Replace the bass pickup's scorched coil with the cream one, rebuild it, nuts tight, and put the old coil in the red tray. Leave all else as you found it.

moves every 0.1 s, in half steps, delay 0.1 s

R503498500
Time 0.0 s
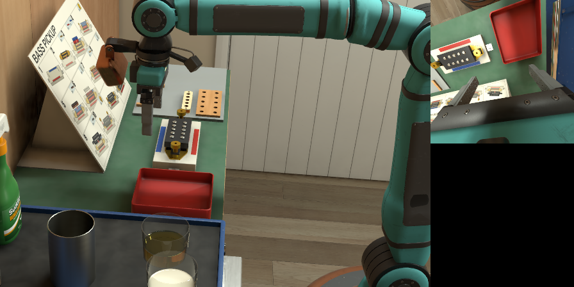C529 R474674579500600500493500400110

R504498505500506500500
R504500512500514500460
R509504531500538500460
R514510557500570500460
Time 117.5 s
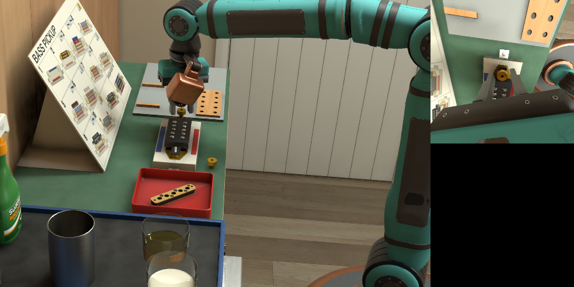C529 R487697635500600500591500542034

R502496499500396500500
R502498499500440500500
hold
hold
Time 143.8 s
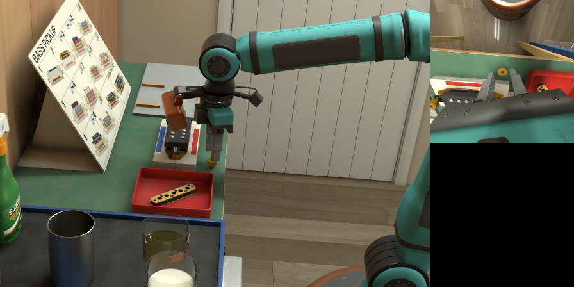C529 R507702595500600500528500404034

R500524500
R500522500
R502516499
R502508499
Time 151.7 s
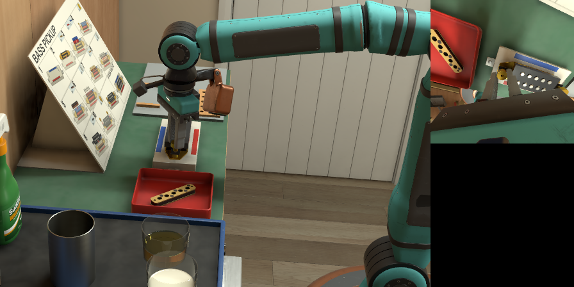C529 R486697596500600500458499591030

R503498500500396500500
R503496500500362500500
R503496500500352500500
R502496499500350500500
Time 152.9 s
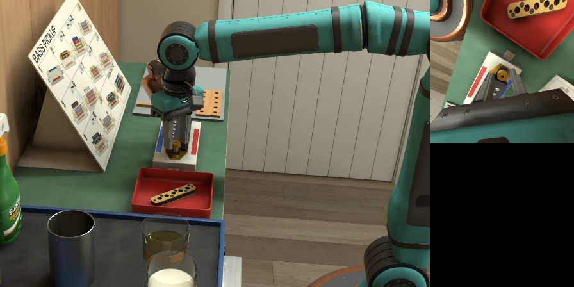C529 R486697596501600500433500425034

R500498500500348503500
R503498500498348501500
R503496500500350500500
R503496500500350500500
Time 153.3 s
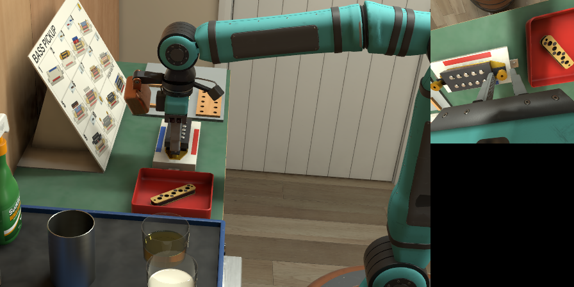C529 R486697596500600500521500402034

R502498499500350500500
R503498500500348500500
R503498500500348500500
R501498502500348500500
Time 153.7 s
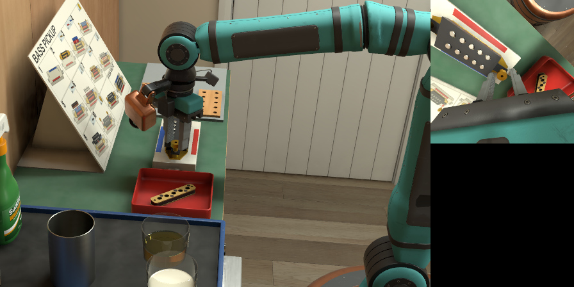C529 R486697596500600500581500441034

R500498500500350500500
R500498500499350498500
R502498499499350498500
R503498500500348500500
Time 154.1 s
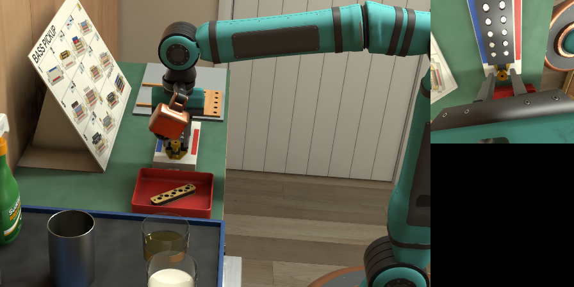C529 R486697596500600500598500520034

R503498500500348500500
R503496500500356500500
R500496500500396500500
R500498500500440500500
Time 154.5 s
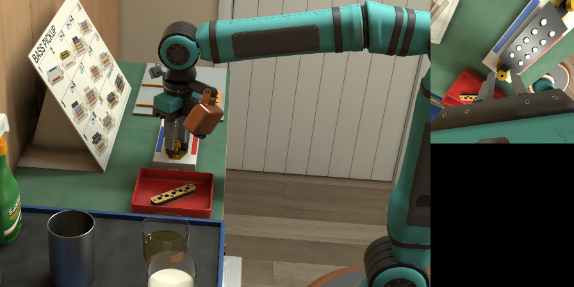C529 R486697596500600500552500586034

hold
hold
hold
hold
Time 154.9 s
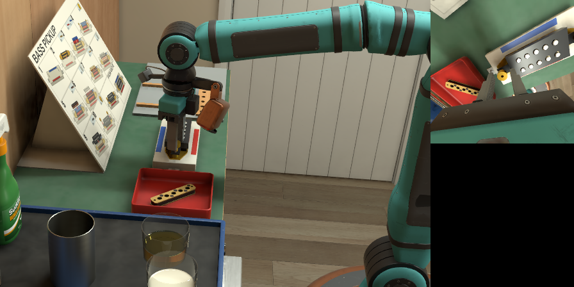C529 R486697596500600500528500596034

R503498500500548500479
R503498500500594500500
R503498500500632500500
R502498499500646500500
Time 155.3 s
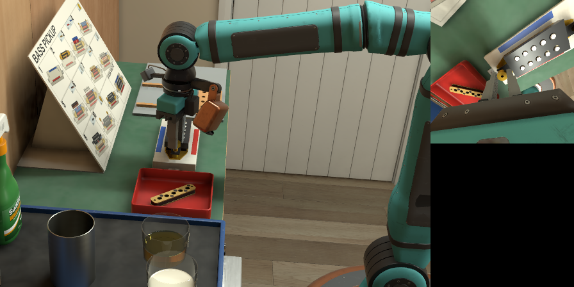C529 R486697596500600500553500585020

R502498499500650500500
R502498499500650500500
R502498499500652500490
R502498499500652500500
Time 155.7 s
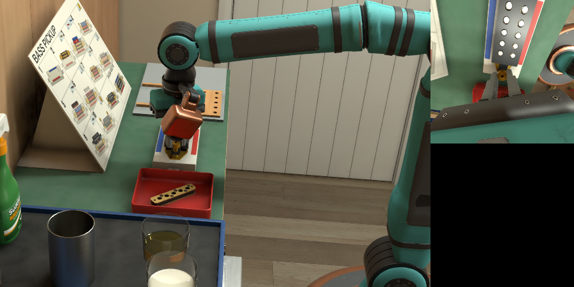C529 R486697596500600500596500529020

R502498499500652500500
R502498499500650500500
R502498499500650500500
R502498499500652500500
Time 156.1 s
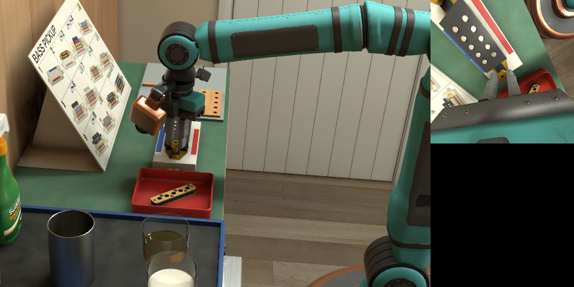C529 R486697596500600500580500440020

R502498499500652500500
R502498499501652502500
R502498499501652502500
R502498499500652500500
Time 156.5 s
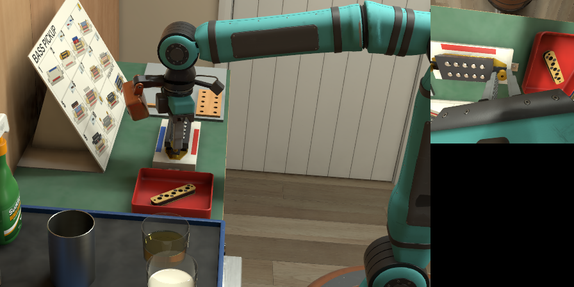C529 R486697596500600500519500402020

R502498499500652500500
R502498499500650500500
R502498499500650500500
R502498499500652500500
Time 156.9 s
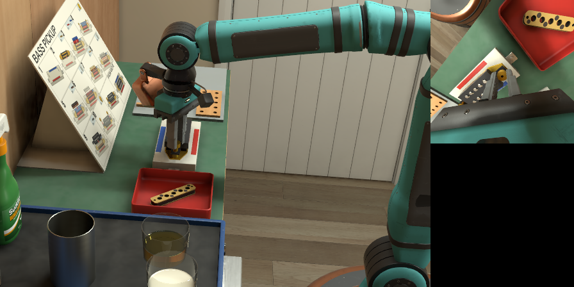C529 R486697596500600500432500426020

R502498499500652500500
R502498499500652500500
R502498499500652500500
R502498499500652500500
